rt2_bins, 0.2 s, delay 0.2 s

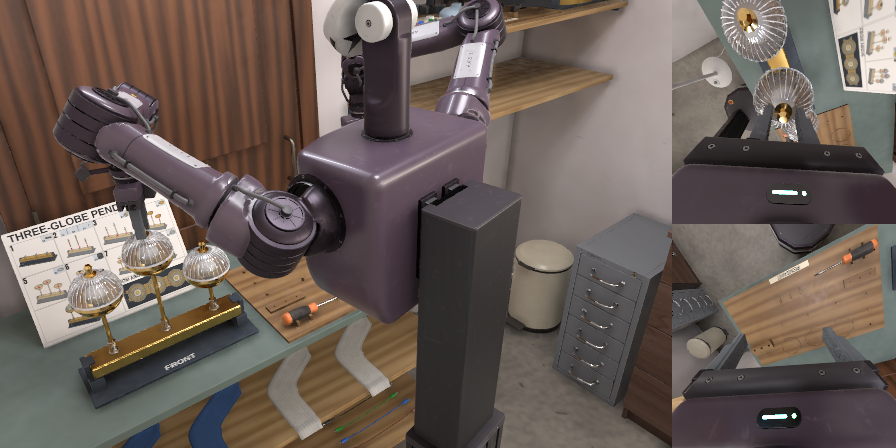R 424 -369 364, -7 -3 -100, 48 88 -6, 110. L 572 201 352, 0 0 -100, 79 -62 0, 32. Base. Camera -470 638 933, 62 -61 -49, -72 -70 -4

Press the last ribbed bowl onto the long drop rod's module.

0 128 128 128 128 128 128 0 124 129 147 128 128 128 180 128 128 128
